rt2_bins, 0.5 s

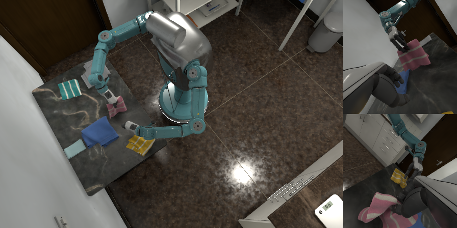R 573 9 892, 0 0 -100, -3 100 0, 2, tips 14 32 125, 21 48 125, 4 50 125. L 586 191 852, 17 -29 -94, -47 82 -34, 31, tips 15 -24 125, 21 -69 126, 4 -70 125. Base. Camera 637 798 2409, -19 -31 -93, -81 58 -3

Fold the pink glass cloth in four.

0 127 139 135 128 128 127 255 128 128 128 128 128 128 128 128 128 128 128 128 128 128 128 174 128 128 128 128 128 128 128 128 128 128 128 128
